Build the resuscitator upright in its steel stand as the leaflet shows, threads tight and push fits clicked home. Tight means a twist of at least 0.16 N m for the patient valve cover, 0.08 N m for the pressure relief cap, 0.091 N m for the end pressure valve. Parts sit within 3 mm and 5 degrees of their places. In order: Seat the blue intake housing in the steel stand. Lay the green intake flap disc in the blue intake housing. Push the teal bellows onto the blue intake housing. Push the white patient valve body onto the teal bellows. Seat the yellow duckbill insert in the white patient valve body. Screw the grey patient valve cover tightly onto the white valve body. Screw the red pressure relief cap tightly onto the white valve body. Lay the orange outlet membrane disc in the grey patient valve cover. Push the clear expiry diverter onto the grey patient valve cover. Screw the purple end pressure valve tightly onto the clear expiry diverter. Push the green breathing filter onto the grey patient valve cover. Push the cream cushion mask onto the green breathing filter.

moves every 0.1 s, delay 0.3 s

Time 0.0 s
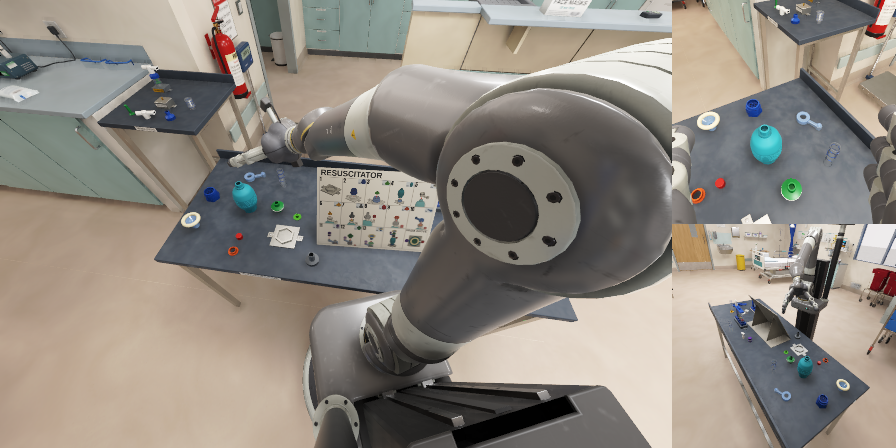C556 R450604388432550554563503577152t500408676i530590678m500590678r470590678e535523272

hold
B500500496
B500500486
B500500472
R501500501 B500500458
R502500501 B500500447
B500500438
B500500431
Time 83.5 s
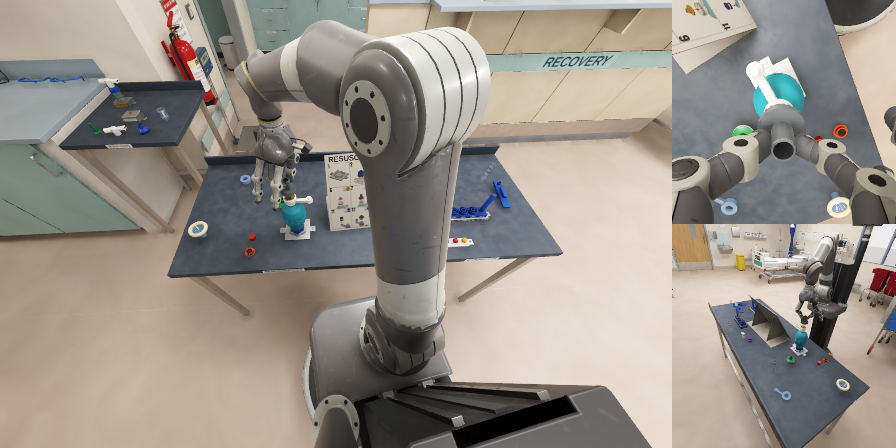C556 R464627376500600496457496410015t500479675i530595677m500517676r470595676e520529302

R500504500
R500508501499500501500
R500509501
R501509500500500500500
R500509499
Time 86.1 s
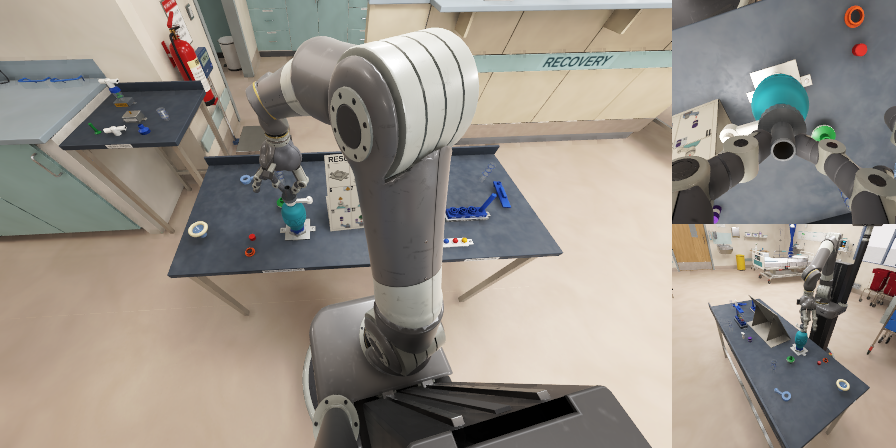C556 R464635377496600500410496544014t500479675i530595677m500517676r470595676e517529299

R500500499500546501500
R500500499500547500500e492500495
R500500500499548500500
R499500499499548500500
R500500500500548500500
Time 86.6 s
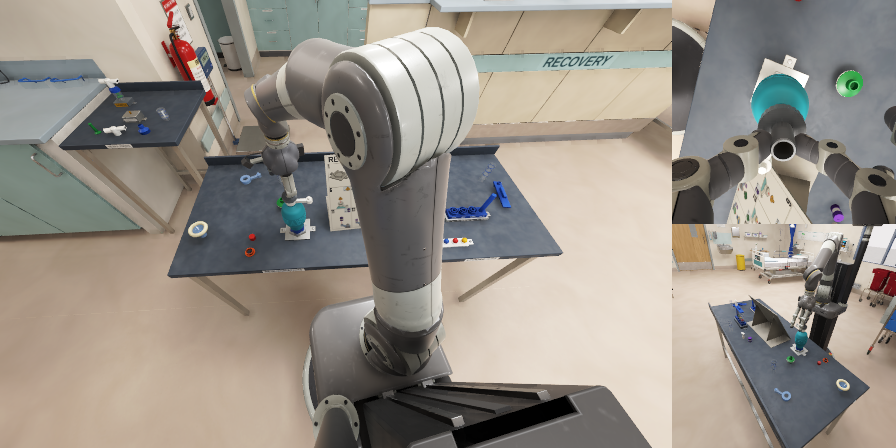C556 R465635377497600504479496598014t500479675i530595677m500517676r470595676e515529296

R500500499500548500500
R500500499500548500500
R500500500500549500500
R499500500500550500500
R499500499499550500500
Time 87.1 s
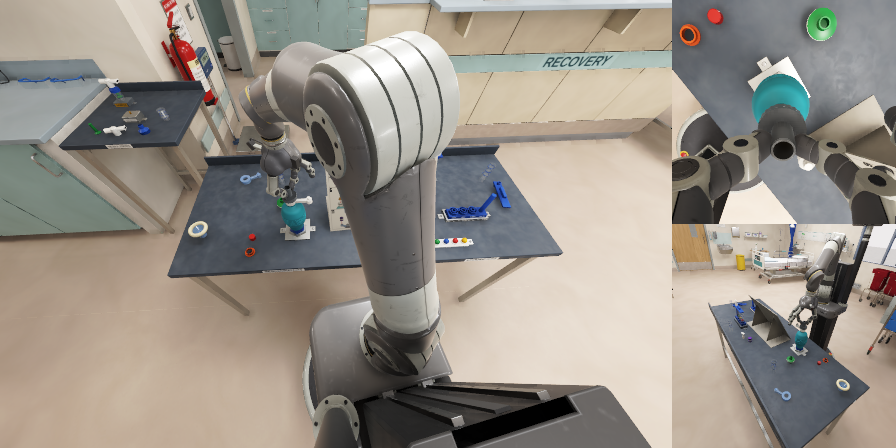C556 R465635376500600504558497581014t500479675i530595677m500517676r470595676e512529295

R499500500499551500500
R500500500500552500500
R500500500500552500500
R499500500500550500500
R499500501500541500500
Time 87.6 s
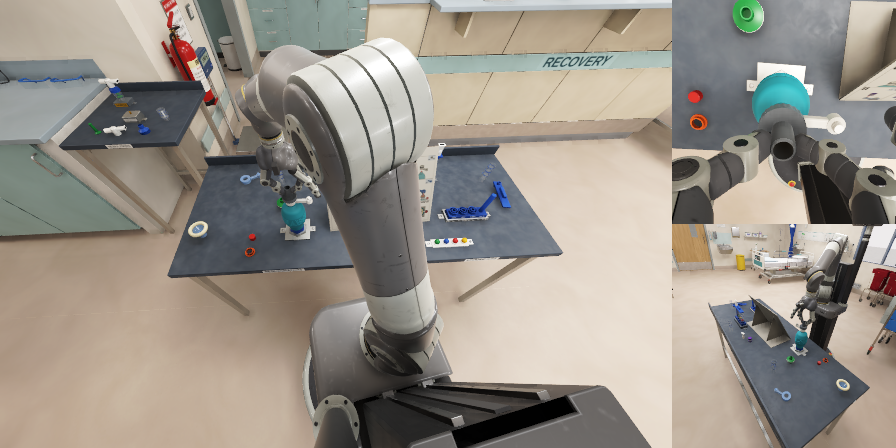C556 R464636376503600501599497489014t500479675i530595677m500517676r470595676e507531295

R500500500500530500500
R500500500500515500500
R500500500500504500500
hold
hold
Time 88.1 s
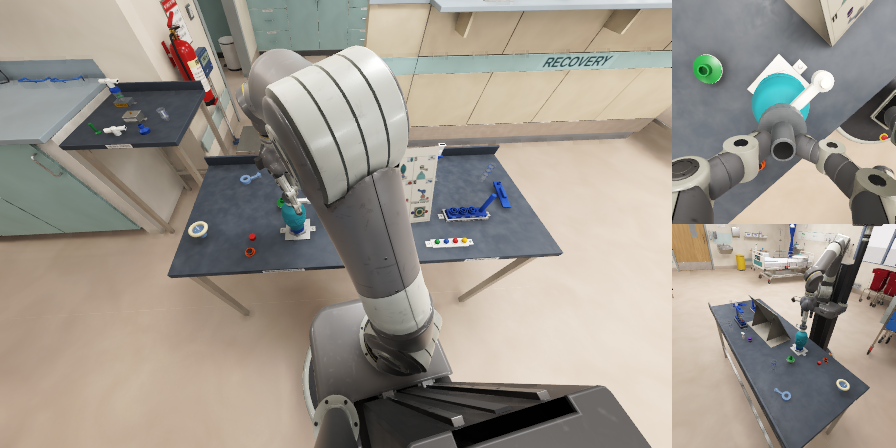C556 R464636376503600498565497424014t500479675i530595677m500517676r470595676e503532295

R501500500500503500500t500516494m500476490
R501500500500505500500t500504499m500494498
R500500500t500499500m500501500
R500500500500499500500t500498500m500502500
R500501500500487500500t500497500m500503500
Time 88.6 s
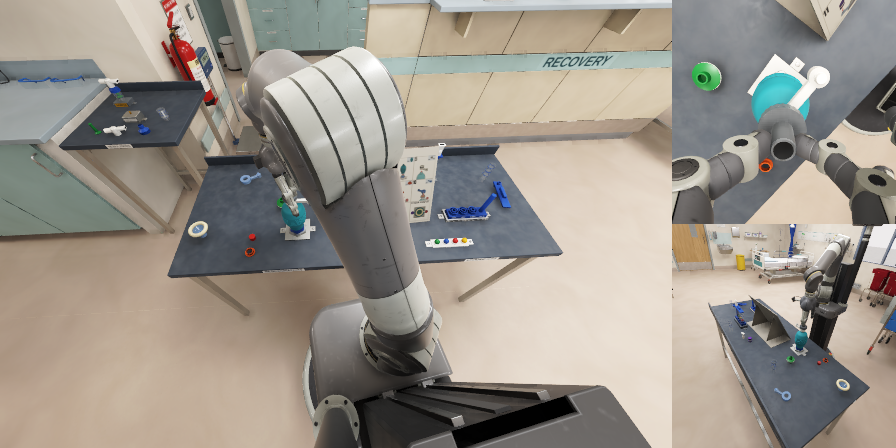C556 R464635376503600498561496421016t500478675i530595677m500517677r470595676e503532295

R500501500500474500500
R501500500500461500500
R501499499500451500500i500505497m500502500r500505497
R501499500501447500500t500499500i500517491m500503500r500515492
R500500500500447500500t500498500i500519489m500503501r500517491
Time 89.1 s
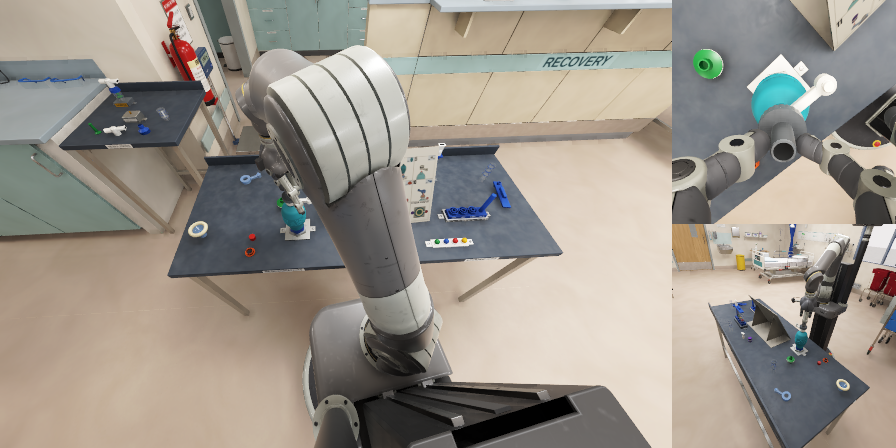C556 R464636376504600499585496448023t500475676i530595677m500521677r470595676e505531295

R500500500500448500500i500518489r500520487
R501500500500449501500i500513490r500514490
R501500500500450500500i500510492m500501500r500511492
R501499501500452500500i500507494r500506495
R500500500500452500500
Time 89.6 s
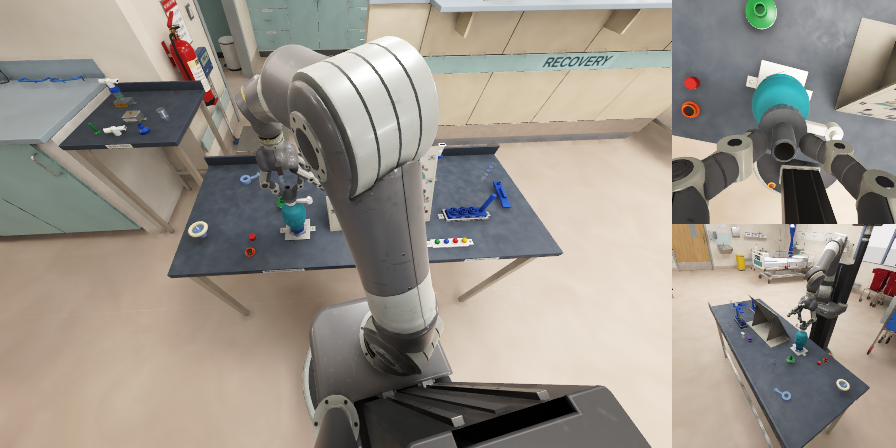C556 R465636376502600503589497544028t500473676i530618663m500524678r470618662e510530295

R500500500500452500500
R501500500500452500500r500501499
R500500501500453500500
R500500501500454500500
R500499501500454501500
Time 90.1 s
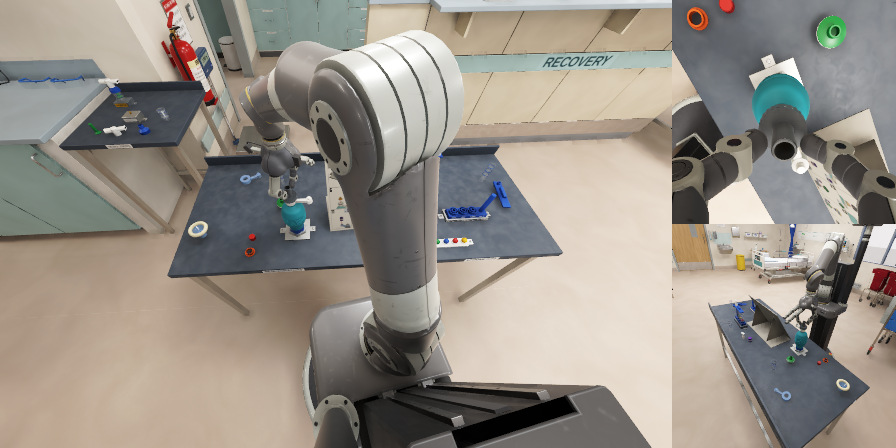C556 R465636376499600504517496598029t500473676i530624657m500525678r470624657e514529296

R500499500500453501500e502500501
R500500500501454500500
R499500500501454500500
R501500501500454500500
R500500501500453500500
